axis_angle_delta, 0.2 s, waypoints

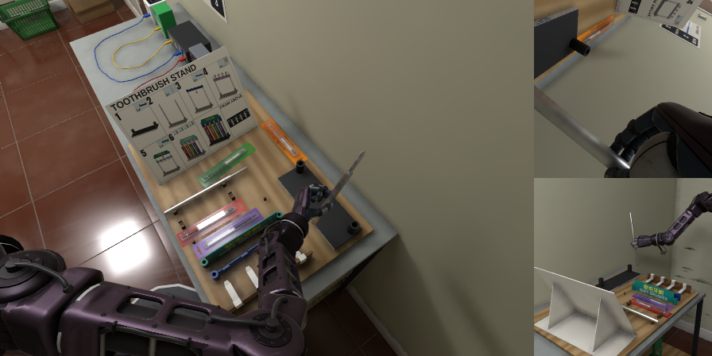R 448 -519 239, 55 -80 -26, 83 56 2, 11, tips 13 27 104, 20 50 106, 5 51 105, -8 35 47, -18 35 43. Base. Camera 96 -491 893, 49 17 -86, 28 -96 -4

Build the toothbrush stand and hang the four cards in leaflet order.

position: 1.0 -5.2 -0.2; rotation: -0.82 -0.55 -0.14 10.4; gripper: 0.0; thumb: 0.1 1.5 -0.4; index: -0.1 -0.8 -0.3; middle: 0.0 -0.6 -0.2; ring: 0.0 -0.1 0.1; little: 0.1 -0.1 0.1
base: 0.0 0.0 0.0
